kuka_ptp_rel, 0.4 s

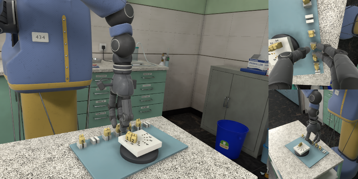R joints 117 1 -118 114 -56 12 24, 579 158 910, 3 0 -100, -100 5 -3, 19, tips 0 -21 177, 15 20 178, -15 20 178. Torso joints 648. Base. Camera 1118 -103 1201, -84 48 -27, 48 88 6

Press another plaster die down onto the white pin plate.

PTP_REL {A1 -0.23, A2 -0.10, A3 -0.26, A4 0.00, A5 0.16, A6 -0.45, A7 -0.89}
GRIP(4.5)
SET_thumb({thumb_x 0.0, thumb_y 3.4, thumb_z -0.5})
SET_index({index_x 0.0, index_y -4.2, index_z 0.1})
SET_middle({middle_x 0.0, middle_y -5.8, middle_z 0.0})
